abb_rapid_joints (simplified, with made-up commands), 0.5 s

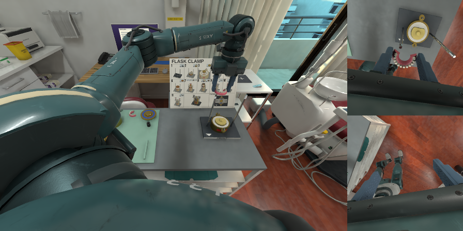R joints -14 134 41 95 -45 103 -148, 373 -303 477, 0 0 -100, 0 -100 0, 110. L joints 97 34 -88 74 -85 98 79, 553 207 260, -1 -1 -100, 62 -78 0, 50. Torso joints 496. Base. Head 42 45. Camera 90 55 546, 52 47 -71, 67 -74 0
T_ROB_R: MoveAbsJ [-14.1,133.8,41.2,94.7,-44.9,102.7,-148.2], v10, fine, tool0;
T_ROB_R: g_MoveTo 110.0;
T_ROB_L: MoveAbsJ [97.5,34.1,-87.9,74.0,-84.9,97.9,78.8], v10, fine, tool0;
T_ROB_L: g_MoveTo 49.8;
Set_torso [495.5];
Set_base [0.0,0.0,0.0];
Set_head [42.1,45.0];

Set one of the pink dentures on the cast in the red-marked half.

T_ROB_R: MoveAbsJ [-14.1,134.1,41.3,94.2,-44.7,103.1,-148.4], v10, fine, tool0;
T_ROB_L: MoveAbsJ [89.6,23.7,-92.1,59.9,-88.7,87.7,76.6], v300, fine, tool0;
T_ROB_L: g_MoveTo 47.7;
Set_torso [492.2];
Set_base [0.0,-0.1,0.0];
